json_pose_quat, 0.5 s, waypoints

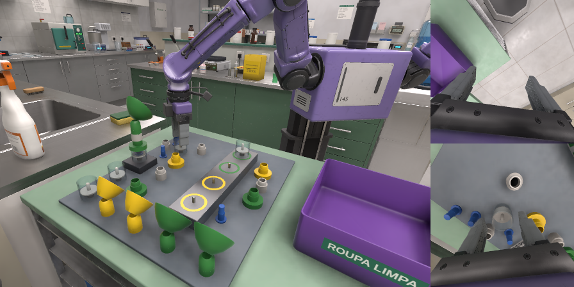R 135 -632 63, 0 0 -100, 97 25 0, 60. L 423 18 282, 0 0 -100, 0 100 0, 94. Base. Camera 810 -666 371, -88 19 -44, 20 98 4
{"right": {"position": [0.135, -0.632, 0.063], "rotation": [0.002, -0.611, -0.792, 0.000], "gripper": 0.060}, "left": {"position": [0.423, 0.018, 0.282], "rotation": [0.000, 0.000, 1.000, 0.000], "gripper": 0.094}, "base": [0.000, 0.000, 0.000]}

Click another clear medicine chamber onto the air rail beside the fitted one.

{"right": {"position": [0.135, -0.631, 0.035]}}
